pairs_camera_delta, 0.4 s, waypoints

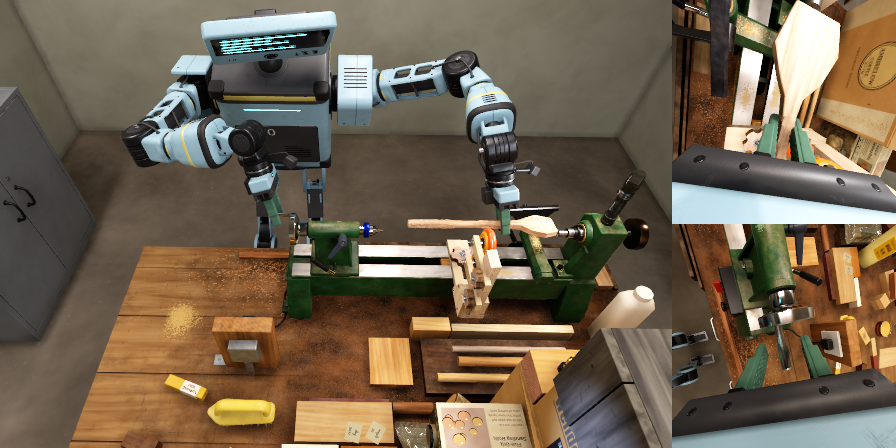R -147 -21 1131, 27 85 44, 0 46 -89, 46. L 421 9 1130, 20 89 41, -1 42 -91, 17. Camera 1154, 1 -66 -75

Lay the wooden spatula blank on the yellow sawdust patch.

R: position x=-9 y=-26 z=-15 rotation rx=+0.0 ry=-0.4 rz=+0.3 | L: position x=-51 y=-69 z=-25 rotation rx=-0.2 ry=+0.6 rz=+0.8 grip=-17
